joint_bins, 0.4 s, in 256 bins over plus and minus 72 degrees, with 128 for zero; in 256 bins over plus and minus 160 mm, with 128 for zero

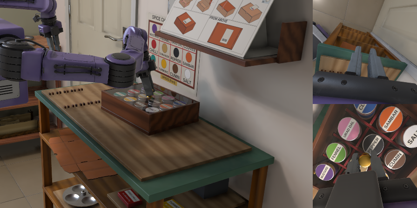R joints 83 37 100 90 -71 -121 137, 589 -195 950, 21 -22 -95, -71 -71 1, 27. L joints 155 74 28 113 -56 -95 -26, 479 395 1003, 19 7 -98, 98 8 20, 18. Torso joints 728. Base. Camera -349 -1414 1466, 59 73 -35, 79 -61 5

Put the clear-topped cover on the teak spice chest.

127 128 128 128 127 129 127 102 128 128 128 128 128 128 128 49 128 128 128 128
